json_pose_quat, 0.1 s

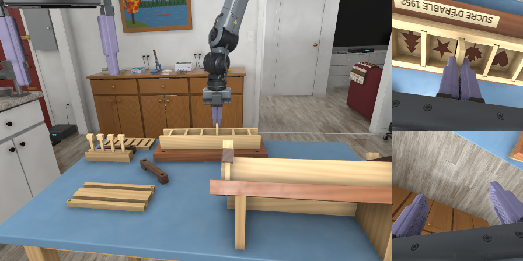R 317 46 1227, 0 0 -100, 0 100 0, 94. L -33 483 959, -1 0 -100, 54 84 0, 7. Base. Camera 680 42 1263, -83 41 -37, 46 89 -5
{"right": {"position": [0.317, 0.046, 1.227], "rotation": [0.000, 0.000, 1.000, 0.000], "gripper": 0.094}, "left": {"position": [-0.033, 0.483, 0.959], "rotation": [0.004, -0.281, -0.960, 0.001], "gripper": 0.007}, "base": [0.000, 0.000, 0.000]}

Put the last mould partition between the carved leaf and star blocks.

{"left": {"position": [-0.033, 0.483, 0.957], "gripper": 0.000}}
